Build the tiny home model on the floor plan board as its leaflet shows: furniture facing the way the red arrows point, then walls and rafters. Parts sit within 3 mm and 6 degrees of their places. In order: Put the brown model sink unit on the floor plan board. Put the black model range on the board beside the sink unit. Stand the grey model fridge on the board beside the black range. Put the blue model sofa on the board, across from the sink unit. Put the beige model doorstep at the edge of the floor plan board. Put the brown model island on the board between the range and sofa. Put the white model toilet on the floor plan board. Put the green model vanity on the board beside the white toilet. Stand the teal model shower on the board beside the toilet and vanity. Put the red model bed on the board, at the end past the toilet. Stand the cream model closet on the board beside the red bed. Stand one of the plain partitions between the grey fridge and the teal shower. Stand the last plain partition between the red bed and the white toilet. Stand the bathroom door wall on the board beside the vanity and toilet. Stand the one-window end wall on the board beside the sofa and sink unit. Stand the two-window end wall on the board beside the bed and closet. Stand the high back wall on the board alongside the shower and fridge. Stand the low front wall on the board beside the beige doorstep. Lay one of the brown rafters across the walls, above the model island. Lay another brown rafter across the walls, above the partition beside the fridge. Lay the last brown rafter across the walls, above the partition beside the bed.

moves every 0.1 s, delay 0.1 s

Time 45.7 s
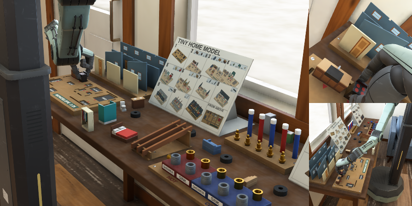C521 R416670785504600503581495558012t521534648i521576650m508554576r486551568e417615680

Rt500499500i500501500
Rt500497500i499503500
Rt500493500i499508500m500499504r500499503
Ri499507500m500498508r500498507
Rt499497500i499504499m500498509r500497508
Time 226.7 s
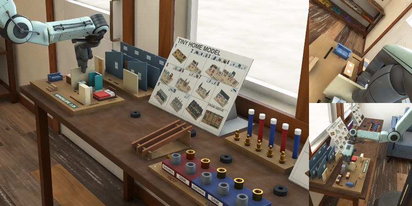C521 R419656761496600509453490588000t519546648i522565650m508554576r487552567e373595679

R500502500
R500503500
R500503500
hold
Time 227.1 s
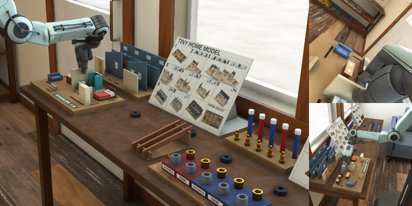C521 R419657761496600509453490588000t519546648i522565650m508554576r487552567e373594680

hold
hold
R500501500
R500503500
R500503500
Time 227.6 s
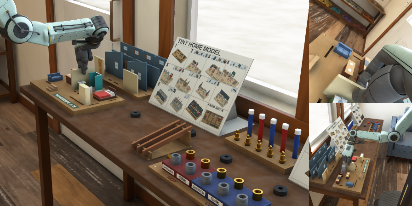C521 R419658761496600509453490588000t519546648i522565650m508554576r487552567e373594680

R500503500t502508498i501493498
Rt501503499i500498499
Rt500499500i500501500
hold
Rt500499500i500501500
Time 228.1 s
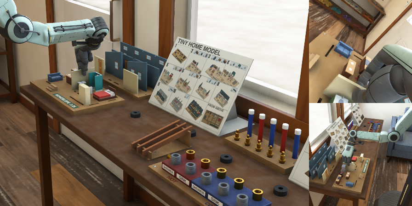C521 R419659761496600509453490588000t519545648i522566650m508554576r487552567e373594680

Rt500499500
Rt500497500i499503500
Rt500494500i499506500m500499503r500499504
Rt500495500m500499504r500497507
Rt500498500m500499509r500497509
R500499499m500499505r500498508
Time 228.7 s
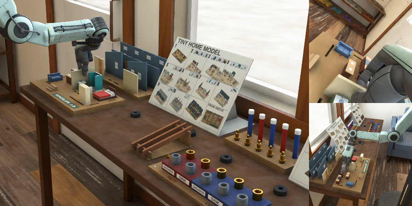C521 R419659761496600509453490588005t519539649i521572650m508553579r487550571e373594680

R500492499m500500503
R500485500m500500503r500500503
R500482500
R499483500r500500501
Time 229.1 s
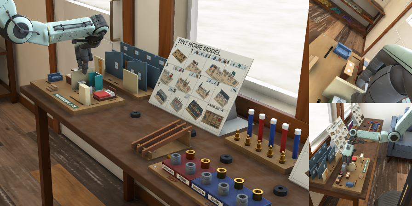C521 R419655761496600509453490588005t519539649i521573650m508553584r487548579e373595679

R500489500m500500503
hold
hold
Rm500500501
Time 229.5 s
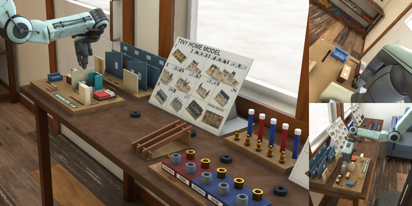C521 R419650761496600509453490588005t519539649i521573650m508552588r487548579e373595679

Rt501499500i500501500
R503499500500502500500
R507497499500506500500t500499500
R512497499501510500500i500501500
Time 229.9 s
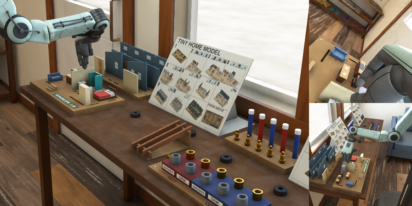C521 R420650761496600509456490589006t520538649i521574650m508552589r487548579e373595679

R517498498501514500500
R520499498501516500500
R522499498501517500500
R522499499501518500500
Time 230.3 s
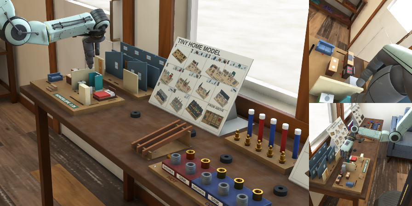C521 R428649761497599511476489596007t519538649i521575650m508552589r487548579e372596677

R522499499501519500500
R522499498500519499500
R522499498500518499500
R522499498501518499500
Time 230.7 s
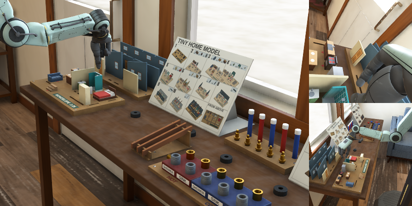C521 R437649760500599512501488599007t519538649i521575650m508552589r487548579e371597675

R523499498501518499500
R522499499501518499500
R522499499501518499500
R521500499501518499500
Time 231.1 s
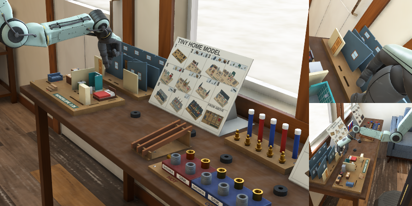C521 R449649759504599513532487594007t519538649i521575650m508552589r487548579e370597674

R522500499500518499500
R522499499500518499500
R522499499501519499500
R522499499501518498500
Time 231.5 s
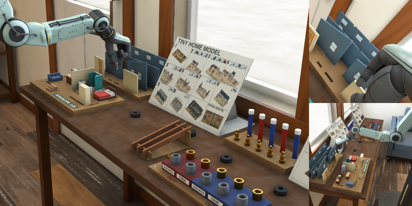C521 R459648759507599512557486581007t519538649i521575650m508552589r487548579e371597675

R521500499500517498500
R519502499500516499500
R517504499500515499500
R513506500500511499500
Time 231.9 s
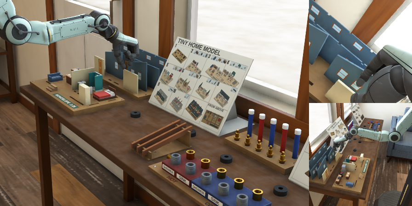C521 R468649758511599511575485564007t519538649i521575650m508552589r487548579e373595678

R507508500500507499500
R503506499
hold
R500499500
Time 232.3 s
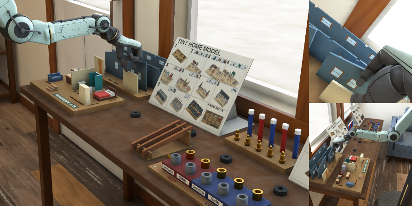C521 R471652758513599510581484557007t519538649i521575650m508552589r487548579e374594679

hold
R500501500
R500505500
R500509500
R500511500
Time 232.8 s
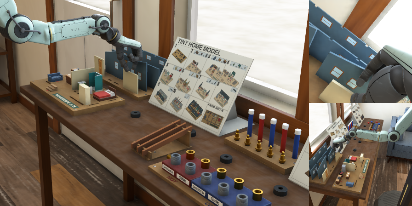C521 R471652758513599509581484557007t519538649i521575650m508552589r487548579e374594679

R500512500
R499512500
R499510500
R500506500
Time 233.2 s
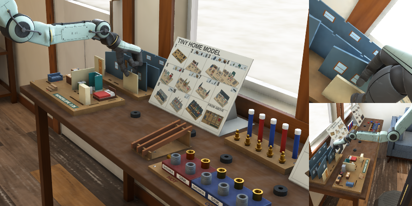C521 R471658758513599509581484557007t519538649i521575650m508552589r487548579e374594680

hold
hold
Rt500502500i500498500
Rt500505500i500495500
hold
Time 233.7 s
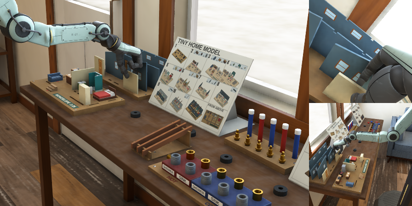C521 R471659758513599509581484557006t519538649i521574650m508552589r487548579e375594680

Rt500504500i501495500
Rt500504500i501495500
Rt500504500i501495500
Rt500504500i500495500
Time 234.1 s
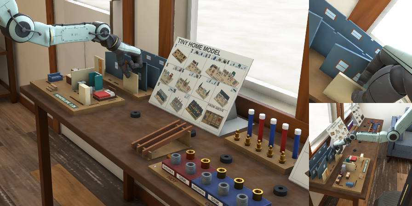C521 R471659758513599509581484557000t519544649i522568650m508552589r487548579e375594680

Rt500502499i500497499
Rt501505498i501494497m500500498r500500498
Rt501509497i502491496m500500496r500500496
R500499500t501510497i502491497
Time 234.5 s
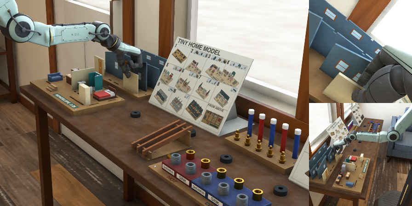C521 R471659758513599509581484557000t519545649i522566650m508552589r487548579e375594680

R500496500m500500496r500500496
R500493500m500500496r500500497
R500491500m500500496r500500497
R500490500m500500496r500501497
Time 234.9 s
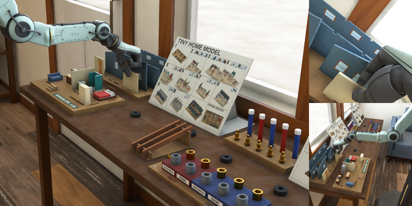C521 R471658758513599509581484557000t520546648i523566650m508553583r487548574e374594680

R500491500
R500492501m500500496r500501497
R500496500499500500500
Rm500501497r500501497
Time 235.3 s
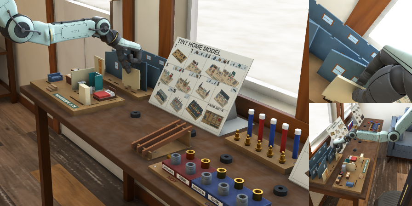C521 R471654758513599509581484557000t519546648i523566650m508553579r487549571e374594680

hold
hold
R498498498500497500500t502509497r500502499
R496495494500494500500
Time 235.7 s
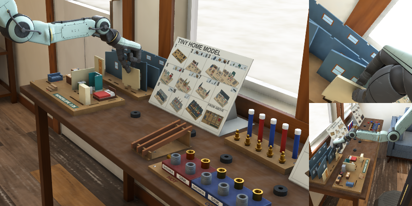C521 R471654758513599509581484557000t519546648i523566650m508554576r487550568e374594680

R494493489500491501500
R492492486500487501500
R489491485500484500500
R488490484500483500500
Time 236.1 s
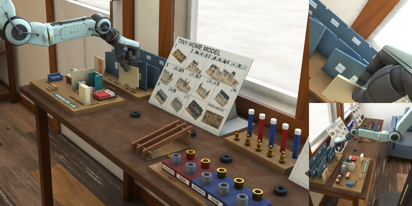C521 R468651754511599510572485568000t519546648i523566650m508554576r487552567e373596676

R488490485500482501500
R488490486500482501500
R486491487499482501500
R486492488499482501500
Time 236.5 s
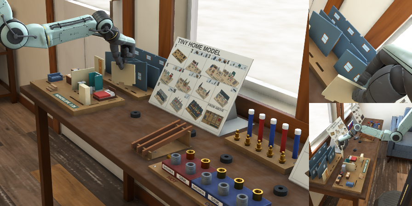C521 R463646747509599513551485585000t519546648i523566650m508554576r487552567e371597670

R486492489500482501500
R485493490500482501500
R484493491499482501500
R484494492499481501500
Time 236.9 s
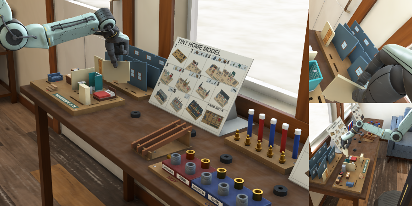C521 R456643743505599514526485595000t519546648i523566650m508554576r487552567e373598668

R483495494499481502500
R483496496499482502500
R483496497499482501500
R481497498499482501500
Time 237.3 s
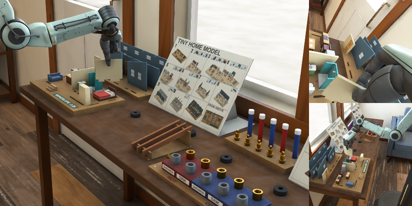C521 R449641740501599514499486599000t519546648i523566650m508554576r487552567e375596668

R480498500500482501500
R480501502499482501500
R480507503499483501500
R482514503499485501500
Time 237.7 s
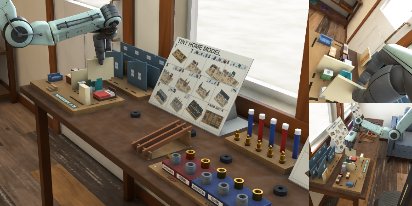C521 R440640740497599513472487595000t519546648i523566650m508554576r487552567e377595670

R487523502500489500500
R493529501500493500500
R496526501
R498518502
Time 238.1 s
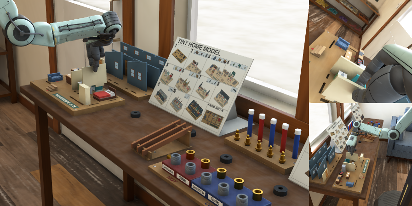C521 R434650741495599512455487589000t519546648i523566650m508554576r487552567e378594672

R499509501t503509497
hold
hold
hold
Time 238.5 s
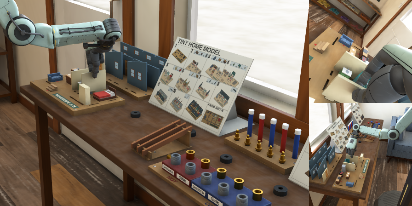C521 R433655741495599512455487588000t520546648i523566650m508554576r487552567e378594672

hold
R499501501501499500500
R499502501501498500500
R499502501
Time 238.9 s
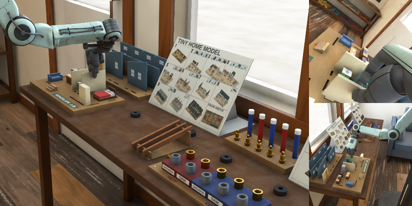C521 R433655742495599512454487588000t520546648i523566650m508554576r487552567e378594672

R500502501
R500502500
R500502500
R500503500
